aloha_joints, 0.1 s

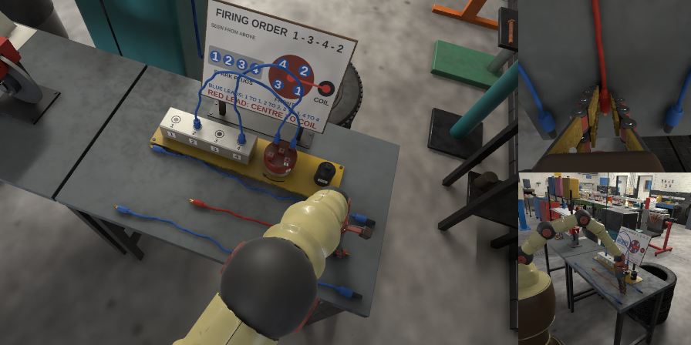R joints 14 45 17 80 -30 36 -84, 689 -244 26, 3 -31 -95, 100 7 0, 16. Torso joints 253. Base. Camera 323 -82 993, 46 13 -88, 39 -92 7
[0.241, 0.786, 0.288, 1.396, -0.521, 0.628, -1.461, 0.12, 0.253, 0.000, 0.000, 0.000]

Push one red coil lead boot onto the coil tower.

[0.241, 0.772, 0.284, 1.403, -0.514, 0.638, -1.470, 0.00, 0.253, 0.000, 0.000, 0.000]
